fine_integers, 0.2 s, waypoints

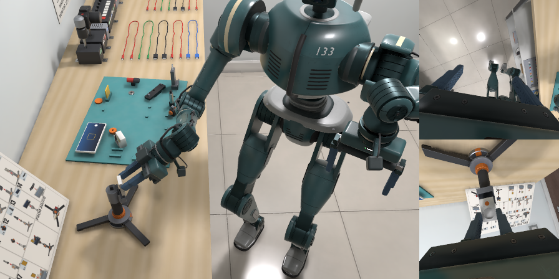R 546 -290 169, 64 -54 -54, 64 77 0, 31. L 387 253 372, 0 0 -100, 0 -100 0, 110. Base. Camera 1003 269 1025, -59 -37 -71, -53 85 0
54647,-29023,16937,7378,20396,-4078,3102,38695,25278,37246,-31414,-18,2,11000,0,0,0

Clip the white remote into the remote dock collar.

55094,-29322,16736,7377,20393,-4071,31,38693,25282,37248,-31414,-18,1,11000,-4,3,-1
